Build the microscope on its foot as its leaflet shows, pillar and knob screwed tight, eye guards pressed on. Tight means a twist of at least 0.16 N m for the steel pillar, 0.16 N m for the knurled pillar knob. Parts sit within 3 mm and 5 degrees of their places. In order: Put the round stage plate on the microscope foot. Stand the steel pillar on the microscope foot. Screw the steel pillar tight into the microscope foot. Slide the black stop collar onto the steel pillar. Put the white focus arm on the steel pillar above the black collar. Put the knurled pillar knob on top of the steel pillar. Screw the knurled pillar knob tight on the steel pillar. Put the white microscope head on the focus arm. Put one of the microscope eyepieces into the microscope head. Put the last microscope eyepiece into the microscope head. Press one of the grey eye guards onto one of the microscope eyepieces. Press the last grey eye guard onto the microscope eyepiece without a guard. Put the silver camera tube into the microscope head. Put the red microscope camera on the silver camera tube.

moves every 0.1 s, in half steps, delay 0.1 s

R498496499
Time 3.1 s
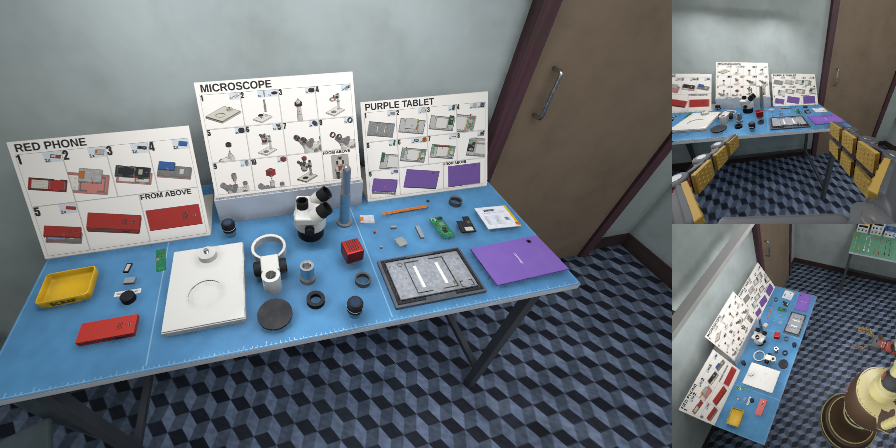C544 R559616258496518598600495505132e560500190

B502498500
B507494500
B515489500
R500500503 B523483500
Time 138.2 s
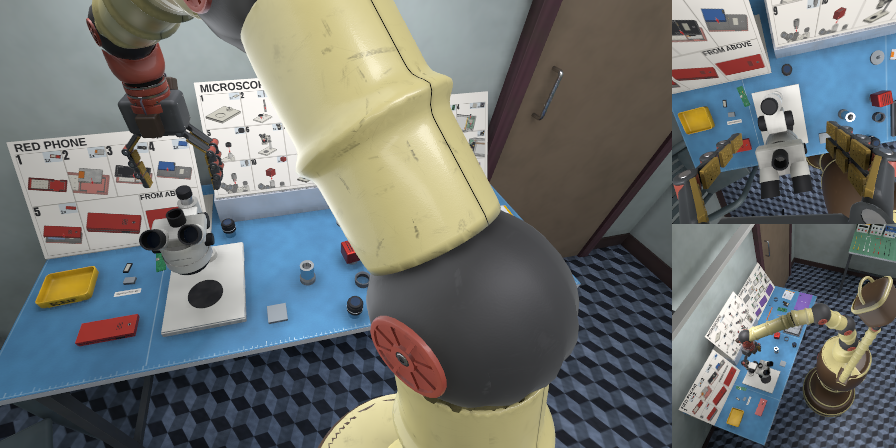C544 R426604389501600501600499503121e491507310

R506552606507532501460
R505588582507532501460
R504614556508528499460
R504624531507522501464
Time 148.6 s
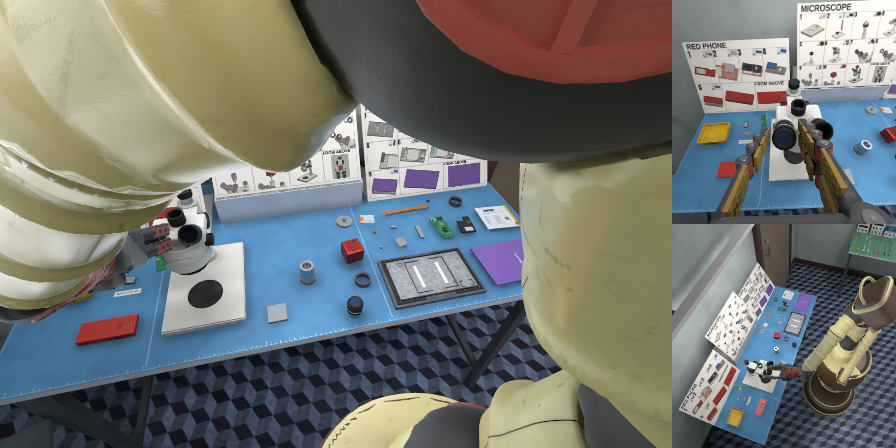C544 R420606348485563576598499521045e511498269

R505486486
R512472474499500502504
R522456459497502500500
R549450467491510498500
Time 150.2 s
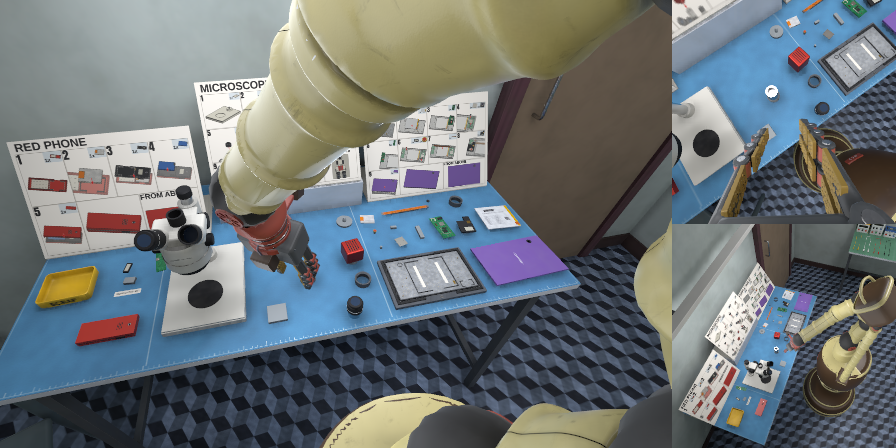C544 R485630349511595529592501462049e526493269

R604570513477530510500
R593562511480526510500
R578552510484520508500
R558538507489516504500
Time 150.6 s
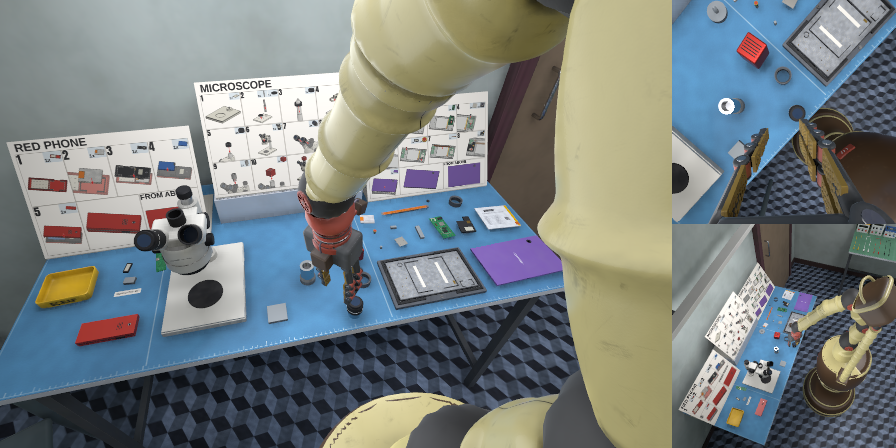C544 R507646353506599510582501443049e524495284

R539524502493510502500
R522510502497506500500
R510502500
hold
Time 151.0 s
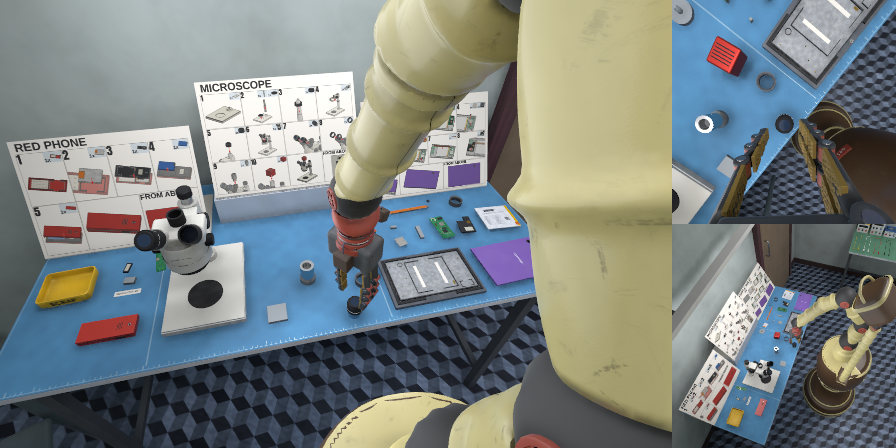C544 R512650353505600506579500438049e525496289

hold
hold
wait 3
R500498500
hold
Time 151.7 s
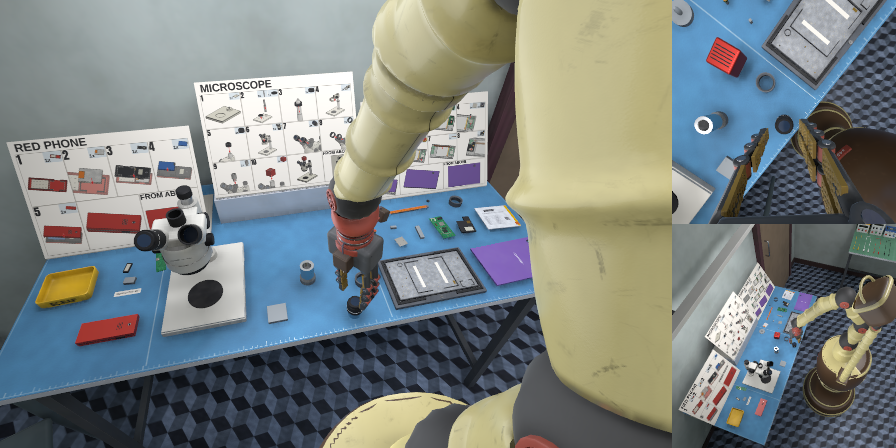C544 R512650353506600506579499438049e525496289

hold
hold
hold
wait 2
R506510499
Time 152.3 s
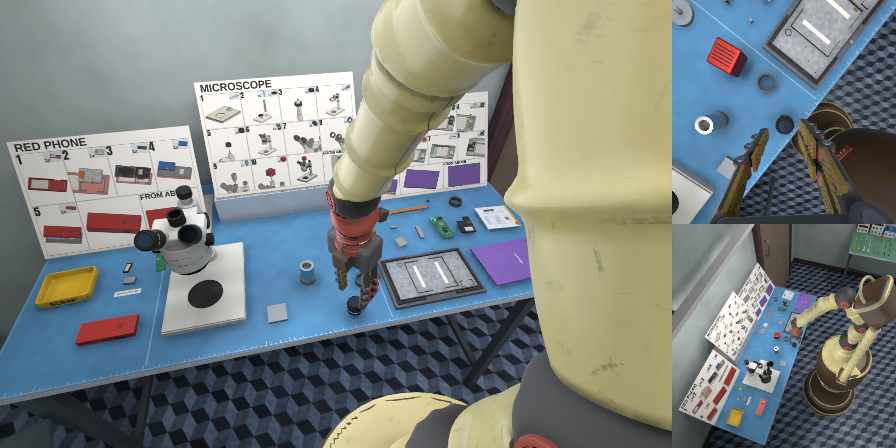C544 R512650353506600506579499438049e525496289

R507524501
R507540501
R506546499
R504538498
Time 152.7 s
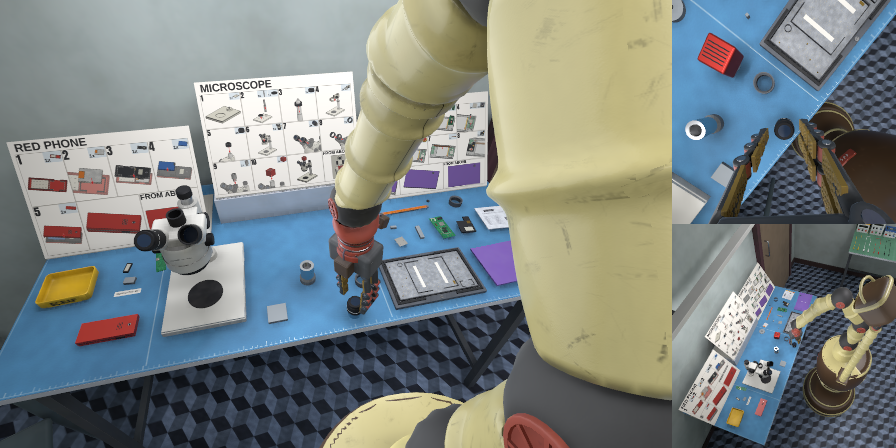C544 R513657354506600506579499438049e524498293

R503524500
R503516500
R503514500
R503508500
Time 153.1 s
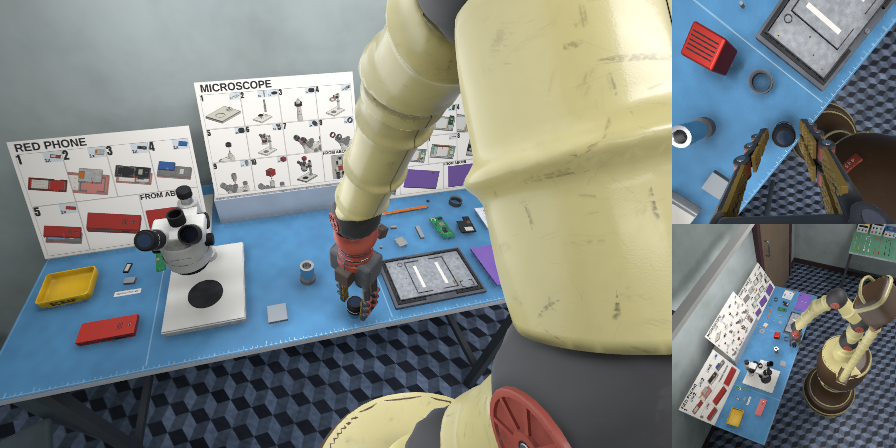C544 R513662354506600506579499439049e522502299

hold
hold
R502498497500500500477
hold
hold
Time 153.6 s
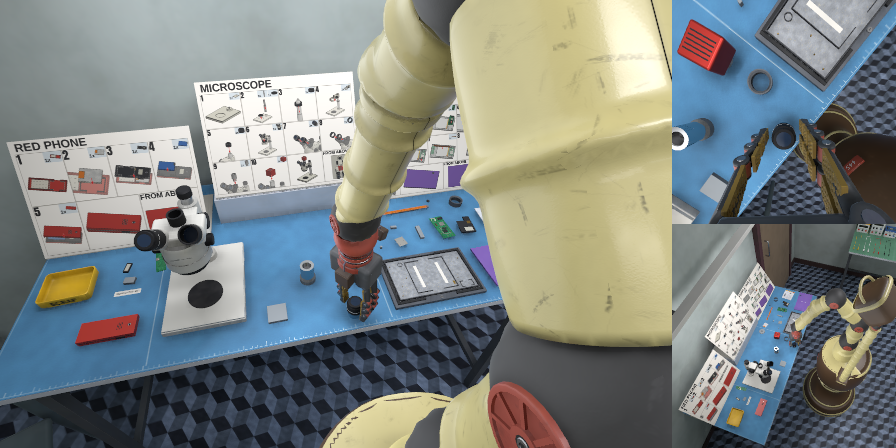C544 R513663354506600506579499438049e522502300

hold
R501496498
hold
hold
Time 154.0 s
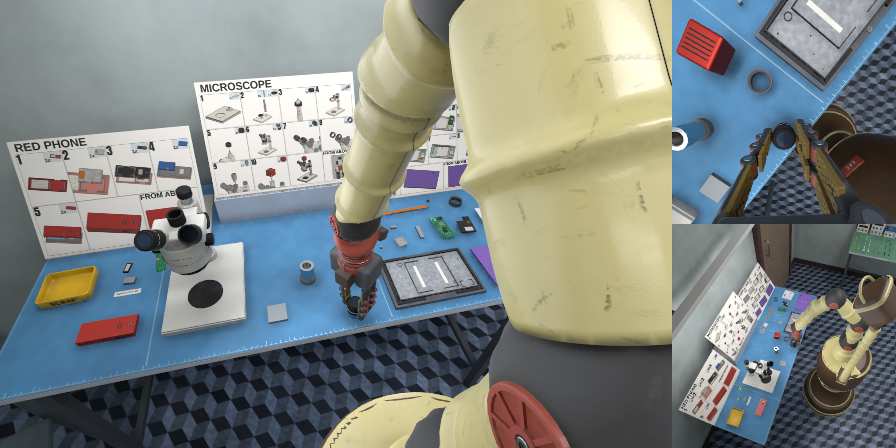C544 R513664354506600506579499438036e522502301

hold
hold
hold
R501486498
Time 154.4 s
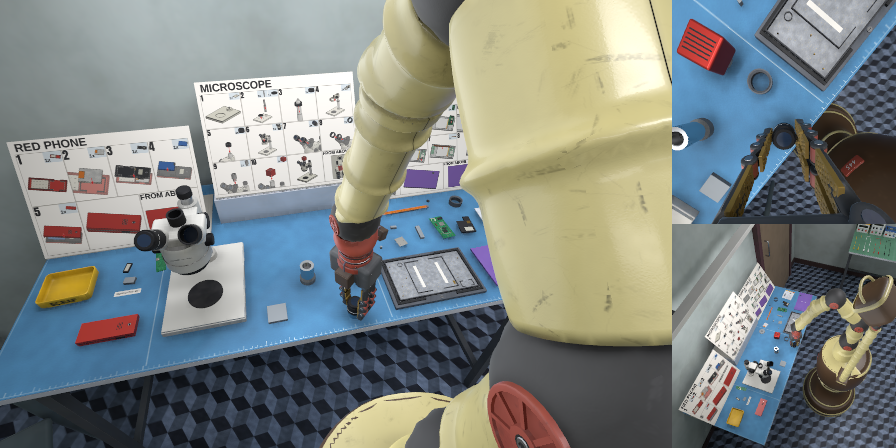C544 R513663354506600506579499438035e522502300

R500472497
R487452497504494498500
R469436494509488495500
R445422490517480491500
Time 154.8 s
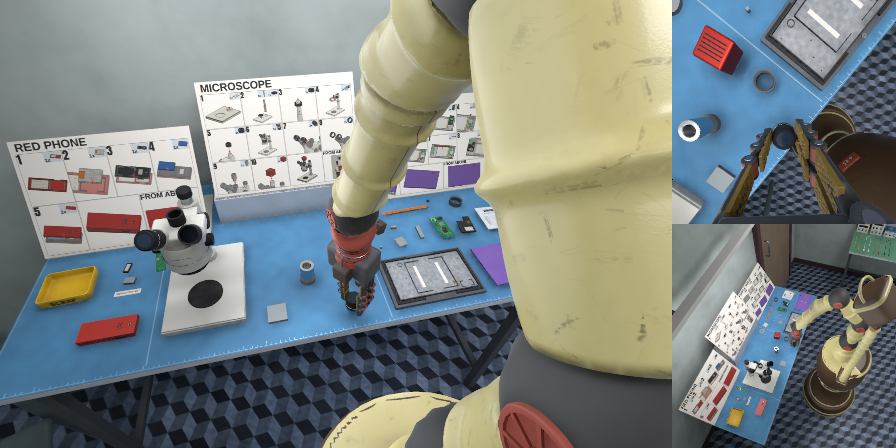C544 R511657354506599508580500441035e523500296

R424418484521474489500
R413414485524470488500
R413416485523468490500
R414416486523468490500
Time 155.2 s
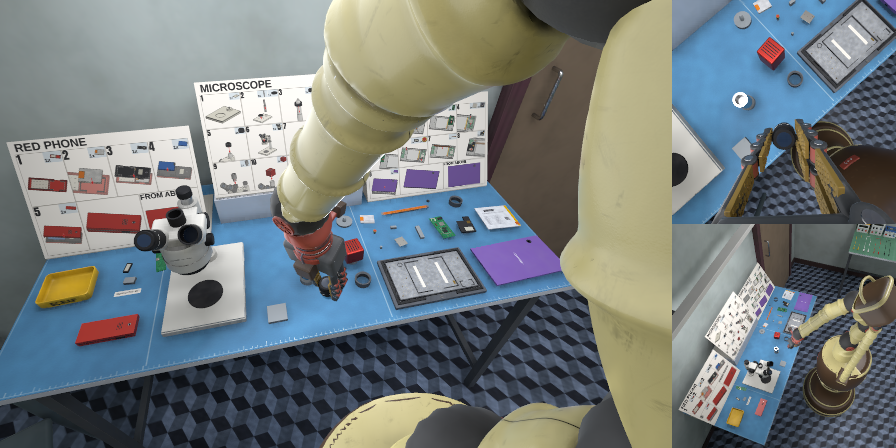C544 R495640351512596526590500457035e523495277

R414416486525470491500
R411416487525470494500
R411416484526468495500
R411416484526468495500
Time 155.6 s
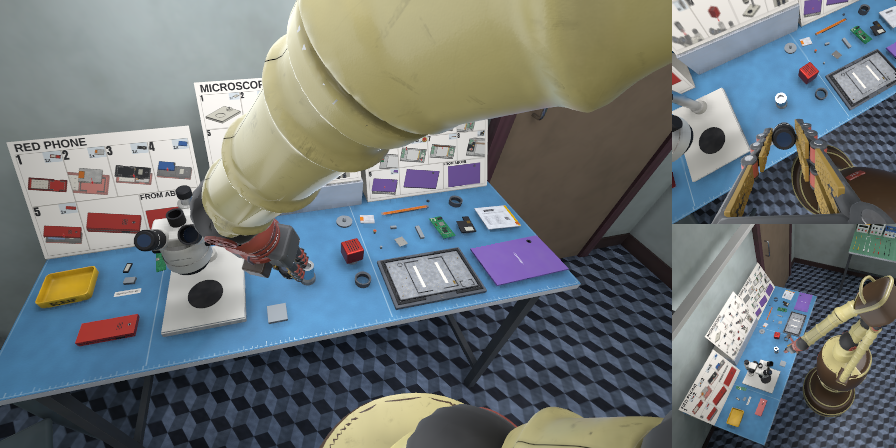C544 R477623349511588546598500478035e528493265

R411414484527470498500
R410414486526470500500
R413416485527468501500
R415430485527470501500
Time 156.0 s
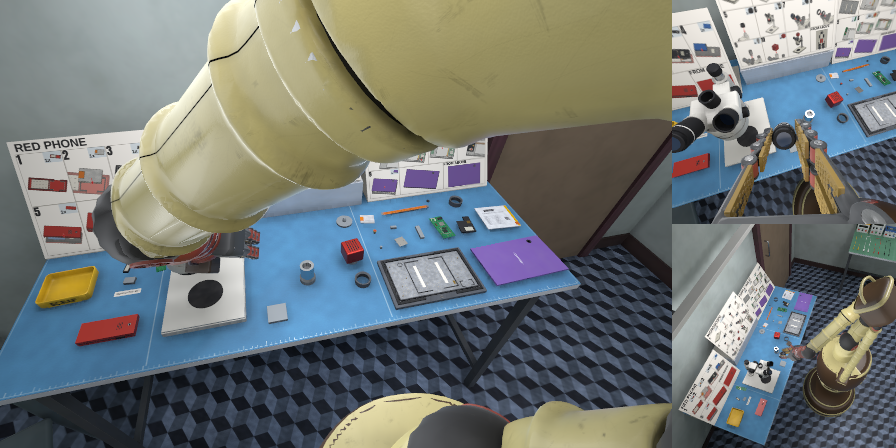C544 R457606346501577564600499500035e533493261

R418446485523472503500
R431472487518478504500
R446492491515484504500
R468508498509490502500
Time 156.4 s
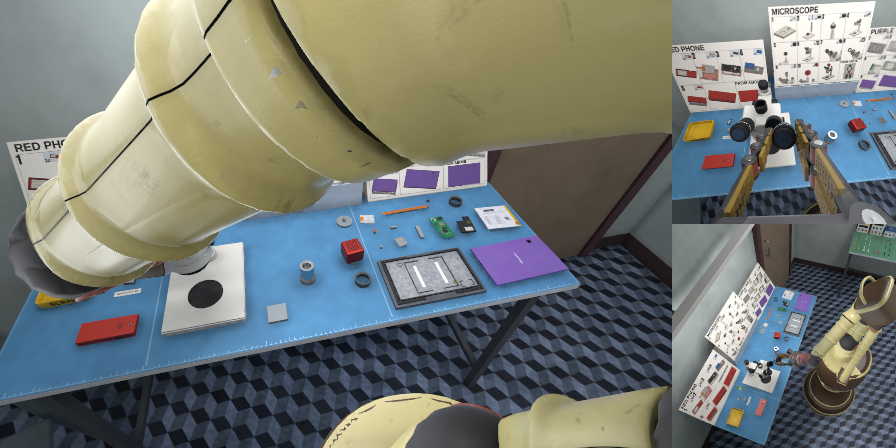C544 R440597344487566574598499518035e532494262

R485510506
R497510510502498501500
R501510508
R502506504
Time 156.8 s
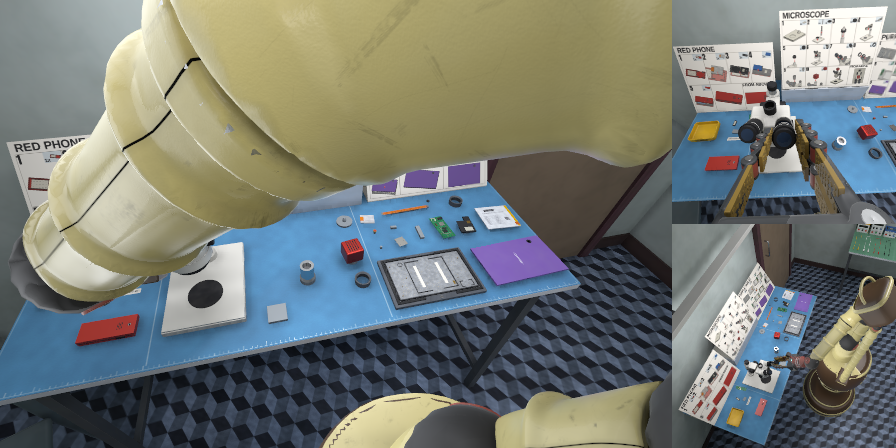C544 R438600345485564575598499521035e529495263

hold
hold
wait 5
R502500501
R499504504499500502500
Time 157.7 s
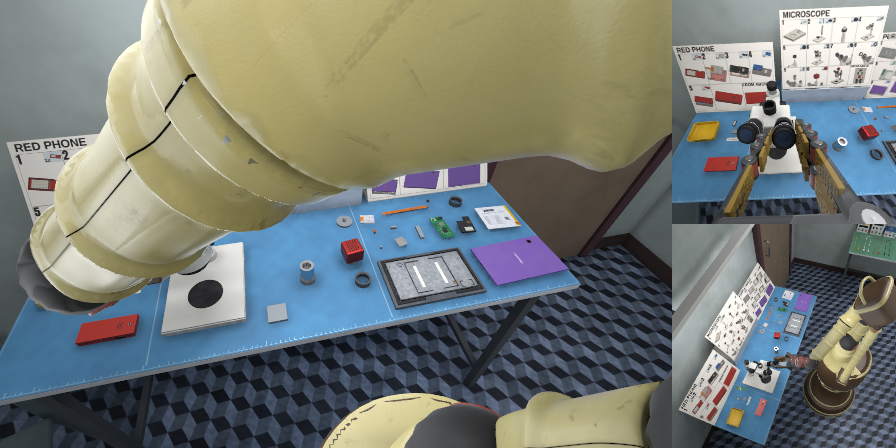C544 R437601346485564575598499521035e528495264

R498506506
R501504506
R501504506
R501506508
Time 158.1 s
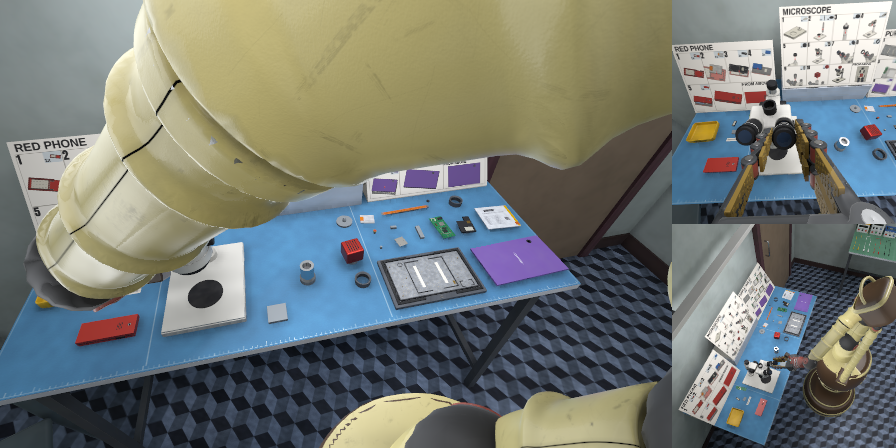C544 R437602347485565575598499521035e526495264

R499510512502500501500
R499512514
R500508510
R501504506
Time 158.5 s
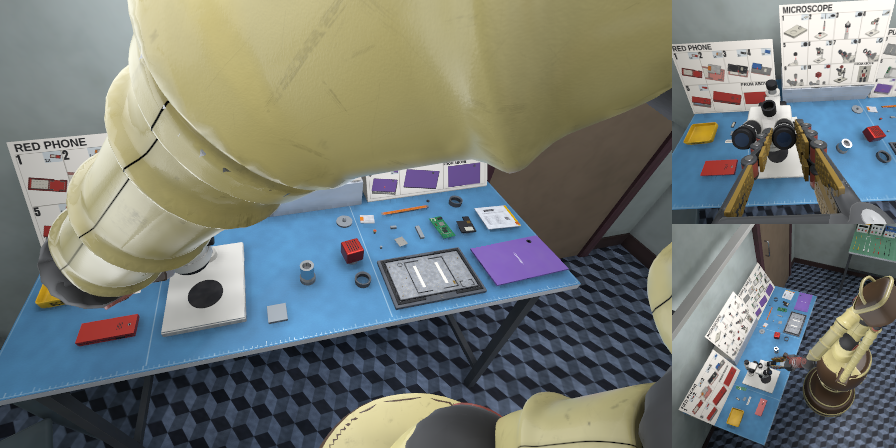C544 R436605350484564575598500521035e524496265

R502500501
hold
hold
hold
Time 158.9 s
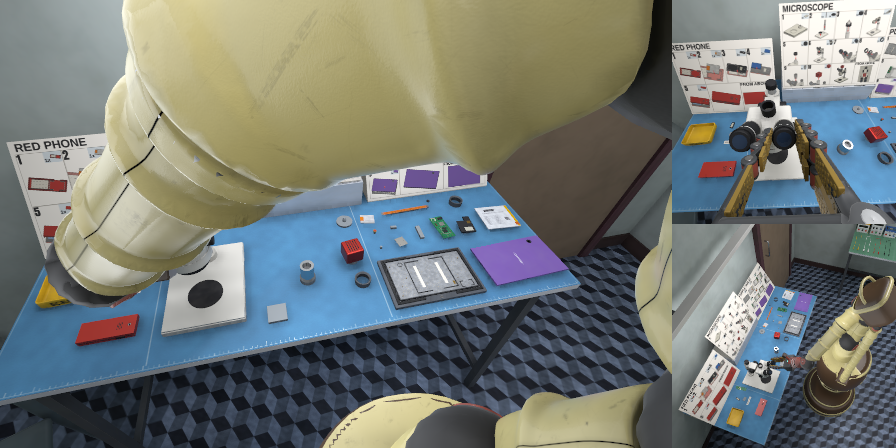C544 R436606351485564575598499521035e523497266

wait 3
R503498500500500500514
R503498500500500500510
hold
hold
R501496498
hold
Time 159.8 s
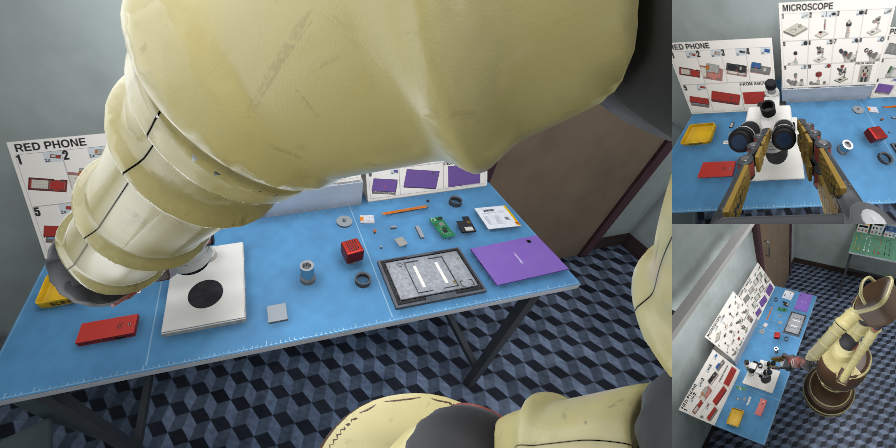C544 R436606351485564575598499520045e523497266

R503492492
R505486486
R510474475500500500508
R517460462
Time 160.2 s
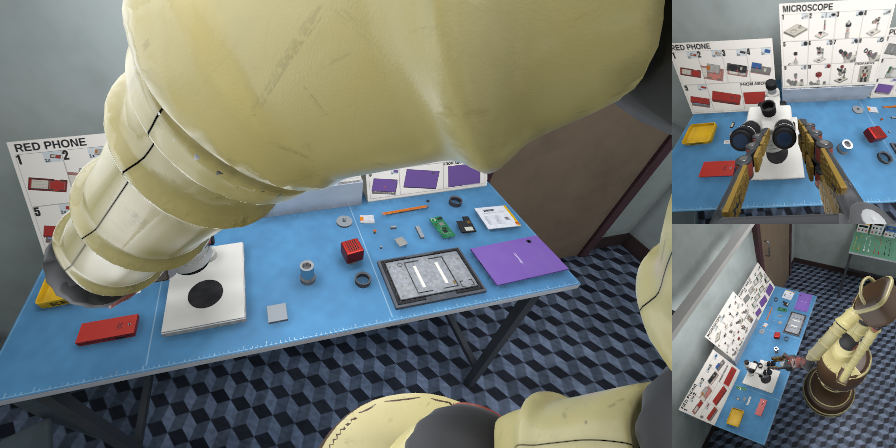C544 R436605350485564575598499521046e524496266

R535444471491506498500
R563430501481514498500
R585456528472522496500
R596510539470524497500
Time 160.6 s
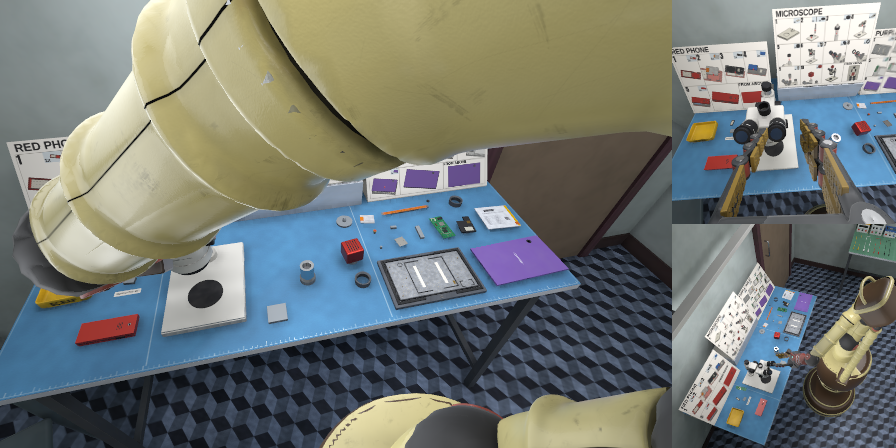C544 R445593347489570571599500515053e536492260

R598556541470524497500
R595576538471524498500
R594580535473524499500
R594582535474522500500
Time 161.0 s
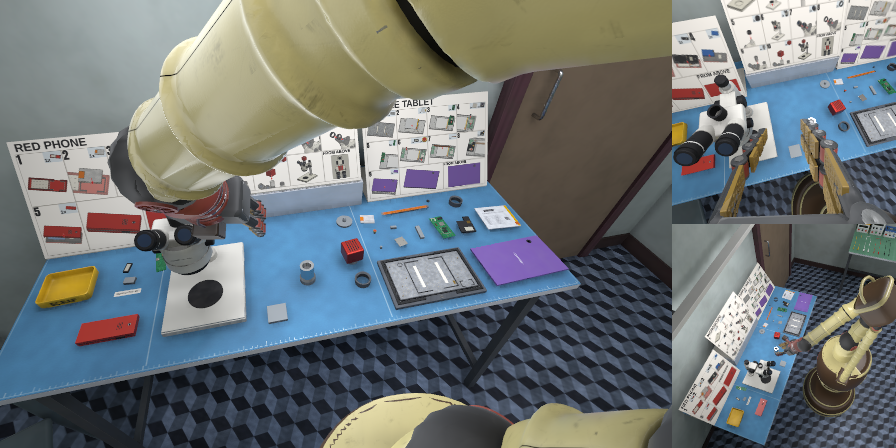C544 R462603354499583556600501500053e534491261

R594582535473522502500
R594582535473522502500
R594582535475522503500e463512570
R591582536475522503500e470516581
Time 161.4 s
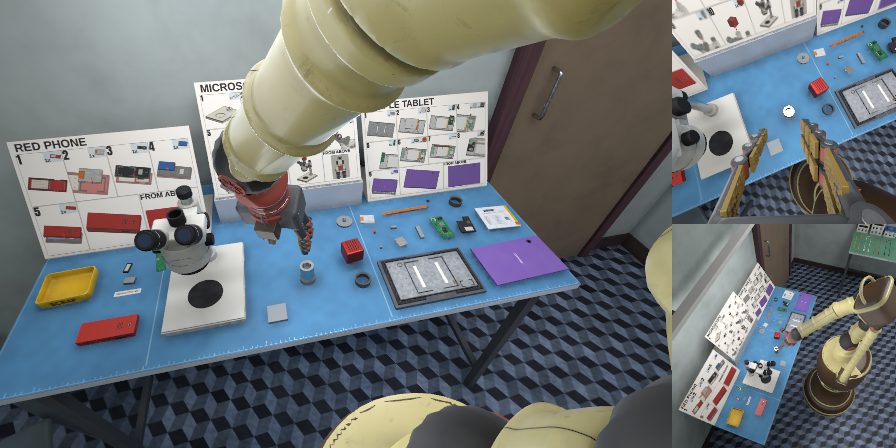C544 R481621361505592538599501484053e526491269

R591580536475522506500e477522591
R593580534475522506500
R591580533475522506500
R584576532477522507500
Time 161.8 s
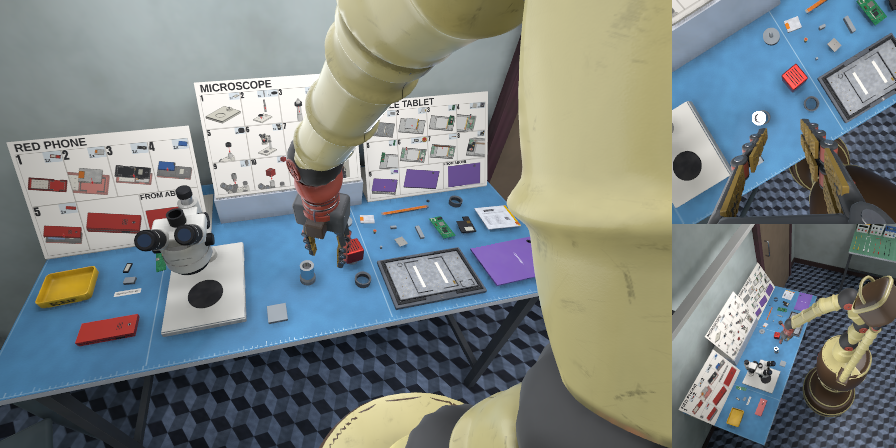C544 R502641370505599516594501467053e522496293

R573566529479518507500
R563554524485514506500
R546540516490510503500
R531524509494508501500
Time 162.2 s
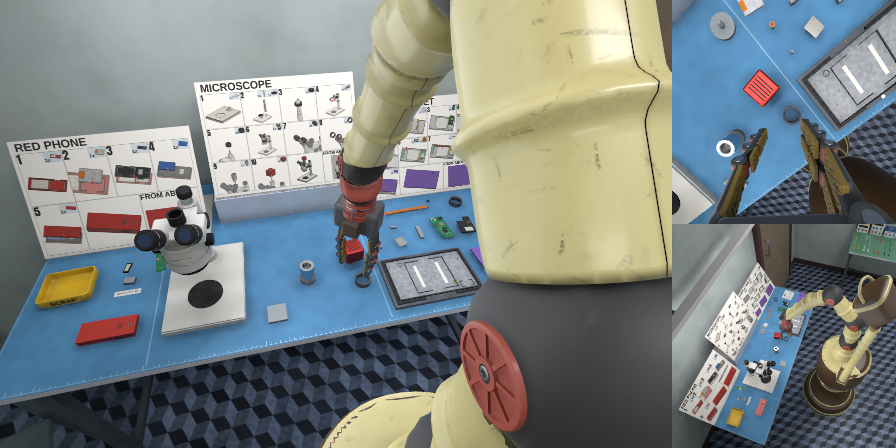C544 R515653375501600503590501457053e525502307

R518512504497504500500
hold
hold
R503496500
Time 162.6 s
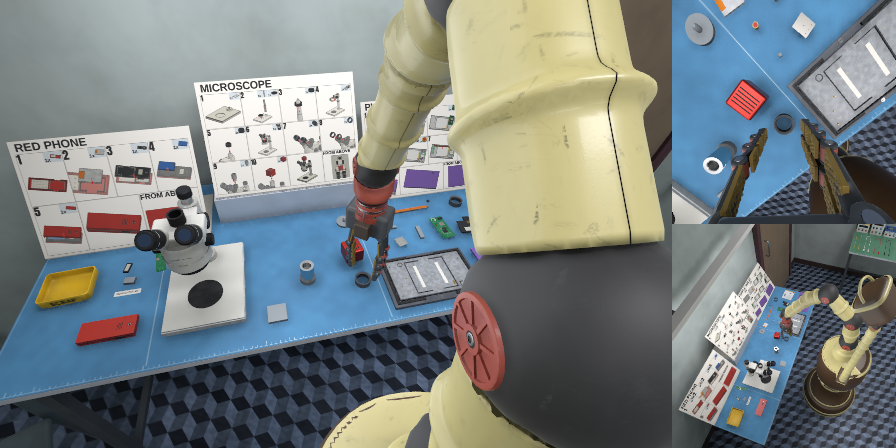C544 R519657377500600499588500453053e526505313

hold
hold
hold
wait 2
R501508498
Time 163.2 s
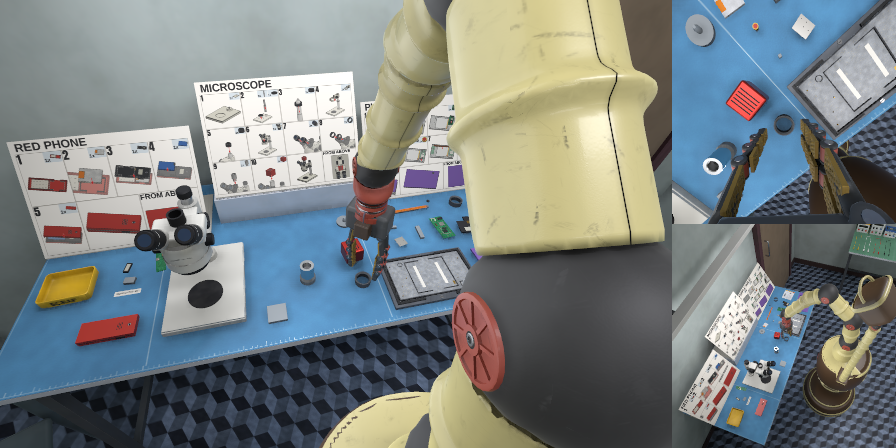C544 R519657377500600500589500453053e526505313

R501522498500502500500
R500534500
R502536501
R503528500
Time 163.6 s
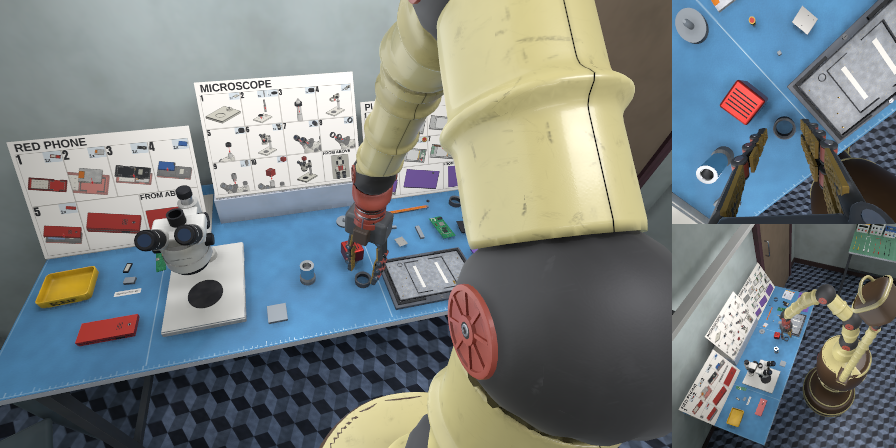C544 R519664377500600499588499453053e526508317

R502518497500500500500
R502514497
R501514498
hold
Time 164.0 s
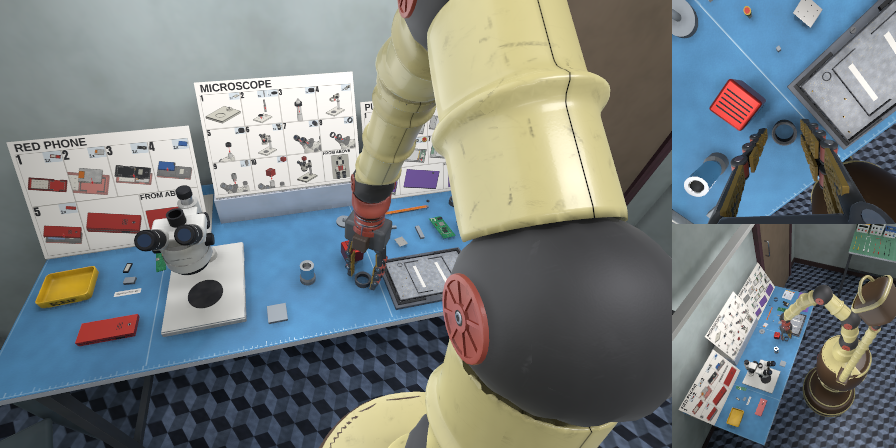C544 R519667377500600499588499453053e525510320

hold
hold
R502498497500500500477
hold
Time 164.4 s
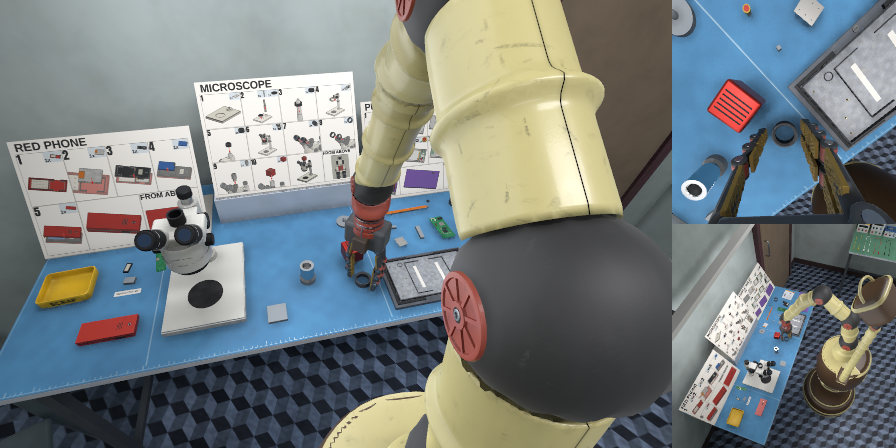C544 R519668377500600499588499453053e525510320

hold
hold
hold
hold
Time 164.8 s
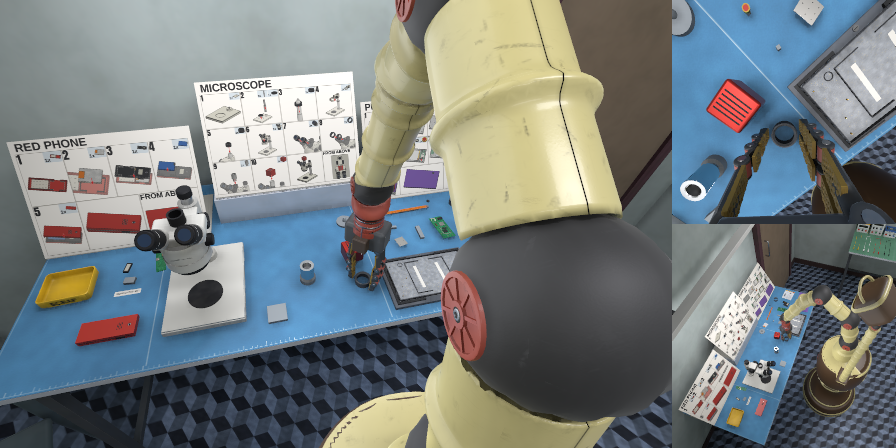C544 R519668377500600499588499453045e525511321

hold
hold
hold
hold
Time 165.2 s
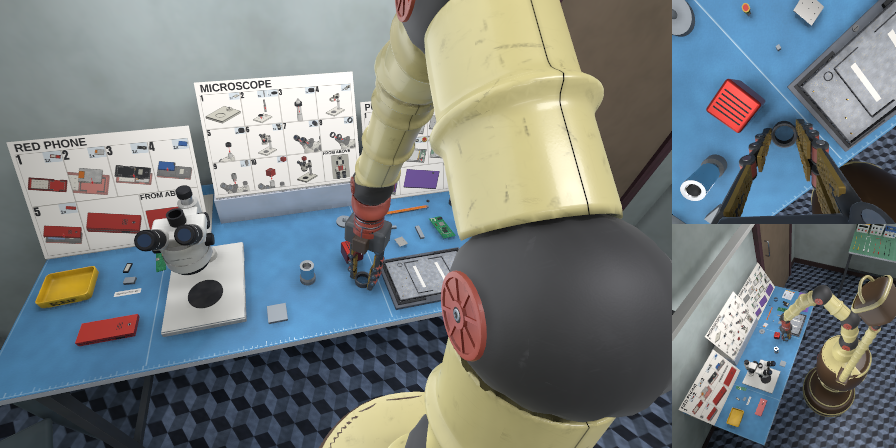C544 R519668377500600499588499453038e525511321

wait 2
R501486498
R500472497
R485452491506496499500
R468436483510492497500
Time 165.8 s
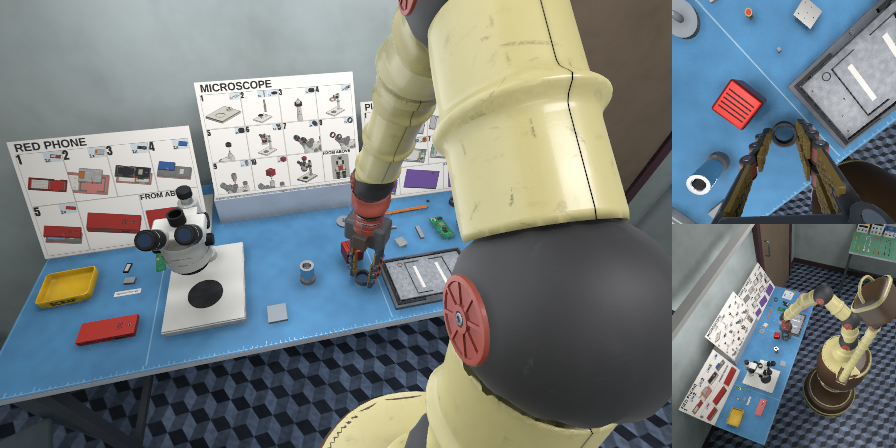C544 R519665377500600499588499453038e525509319

R446420475512488494500
R432414470515484494500
R425412467516482492500
R425414467516482495500
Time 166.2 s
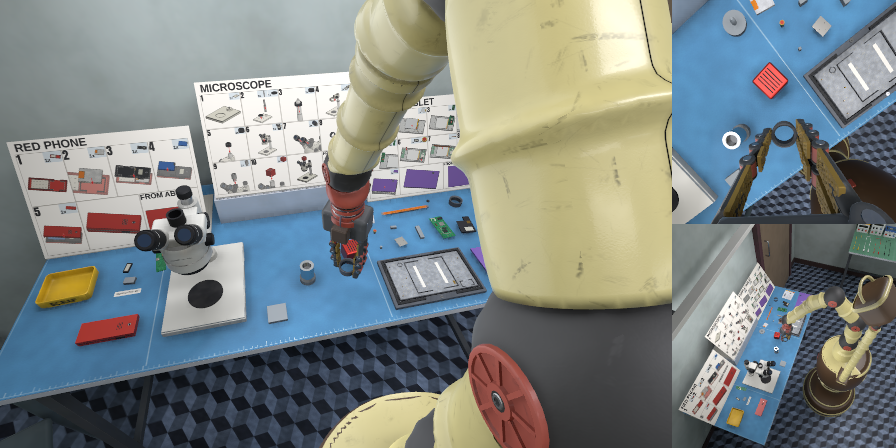C544 R507649372505599510592500462038e522500302

R426412468516482495500
R426412468516482495500
R425412467516484495500
R423412468517484498500
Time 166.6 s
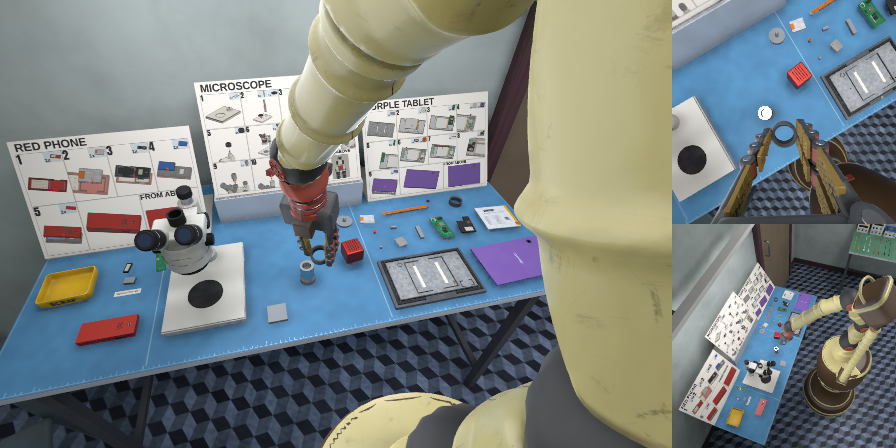C544 R489629365508596526597499475038e523492278

R423410468517482498500
R426410468517482498500
R426412468518482499500
R423412468518482499500
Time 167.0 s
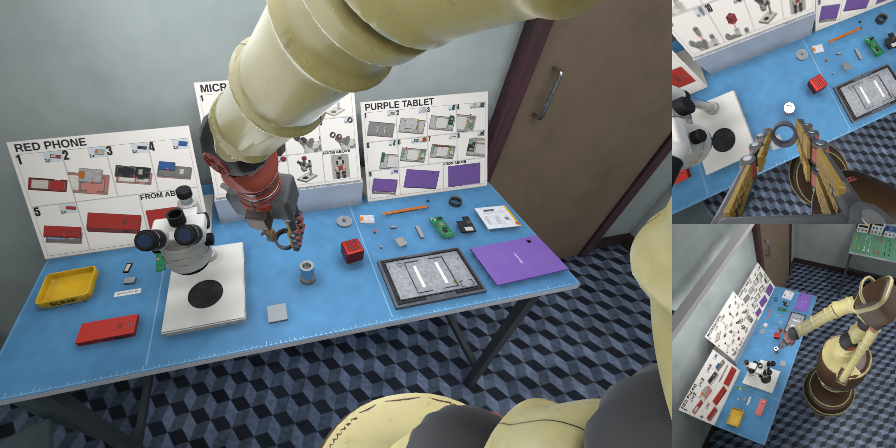C544 R473611358506592540599499487038e528490266

R422414467518482499500
R420416466518482499500
R413428462520480500500
R405446459520480500500
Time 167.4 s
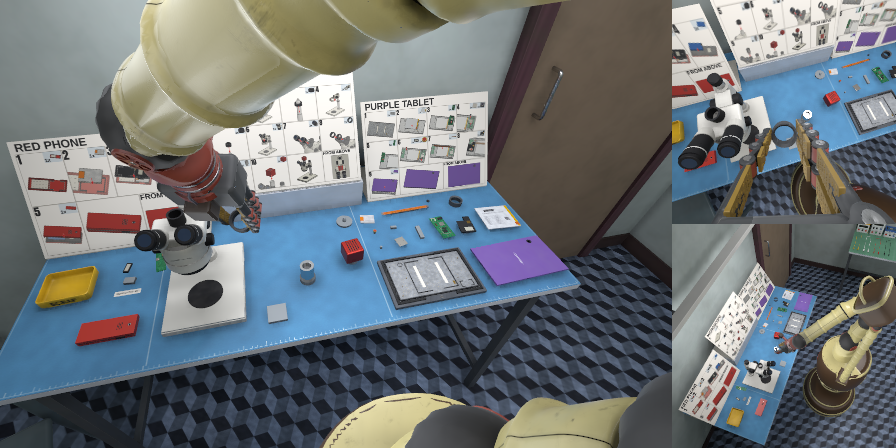C544 R456594352501585553600499500038e533489261

R396476457520480500500
R395498456519482502500
R401514458518482504500
R415518462516484505500
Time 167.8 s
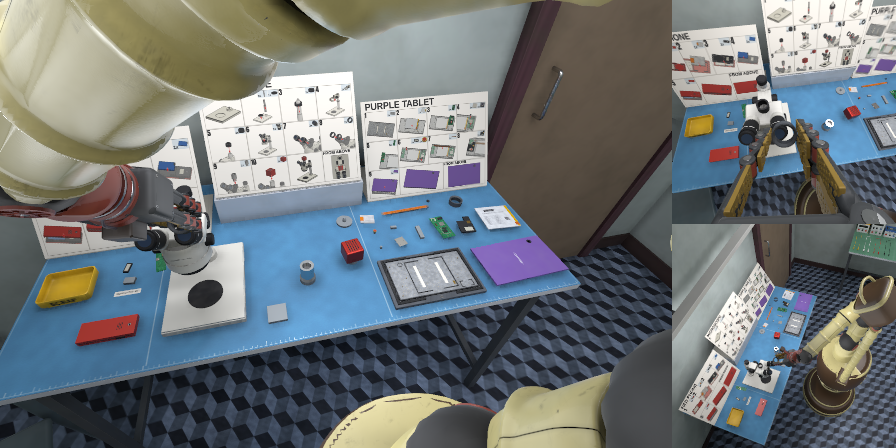C544 R436592344495578563599498511038e528490264

R435518470512488504500
R454514477509490502500
R473512492
R488512503502496501500
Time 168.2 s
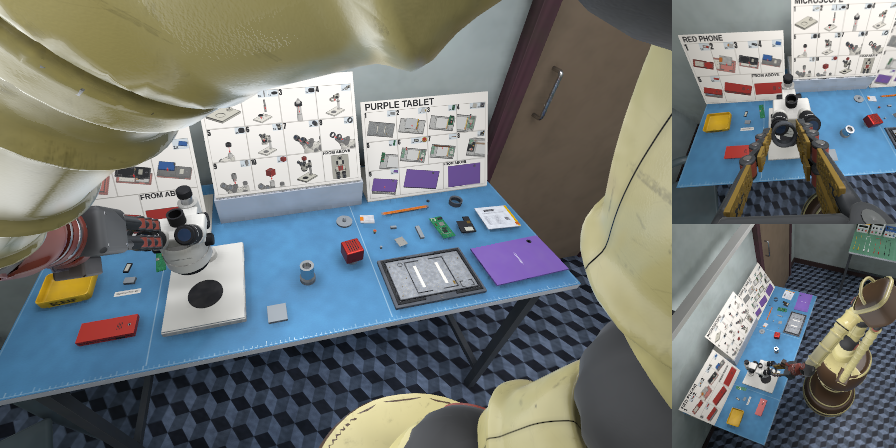C544 R423596339489572568598498519038e519492266

R495514509
R499510512
hold
hold
